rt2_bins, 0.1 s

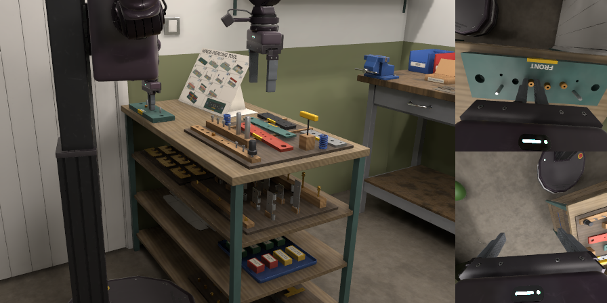R 338 -371 1156, 0 0 -100, 0 100 0, 110. L 198 670 857, 0 0 -100, -25 97 0, 13. Base. Camera -51 -1410 1361, 27 91 -33, 96 -28 1

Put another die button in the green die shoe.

0 128 128 128 128 128 128 0 128 128 128 128 128 128 196 128 128 128
